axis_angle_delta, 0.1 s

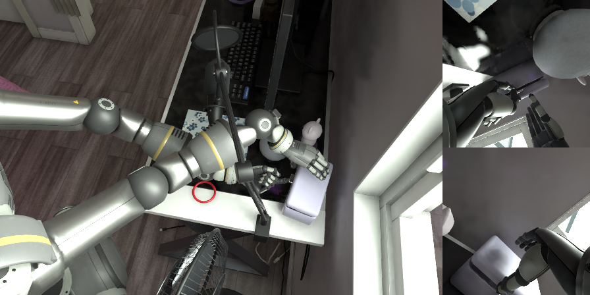R 827 -224 112, 16 -30 -94, 54 -77 34, 74, tips 13 -4 105, 18 83 106, 3 82 105, -10 83 103, -23 83 89. L 758 -188 105, 68 -47 57, -27 56 79, 0, tips 28 -66 79, 24 -92 102, 4 -34 54, -8 -32 49, -19 -31 46. Camera 382 -460 957, 29 42 -86, 83 -56 0

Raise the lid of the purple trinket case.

right position: 0.0 0.0 0.0; thumb: 0.0 0.0 -0.1; index: 0.0 0.0 0.0; middle: 0.0 0.0 0.0; ring: 0.0 0.0 0.0; little: 0.0 0.0 0.0
left position: 0.1 -0.1 0.0; thumb: 0.0 0.0 0.0; index: 0.0 0.1 0.1; middle: 0.0 0.0 0.0; ring: 0.0 0.0 0.0; little: 0.0 0.0 0.0
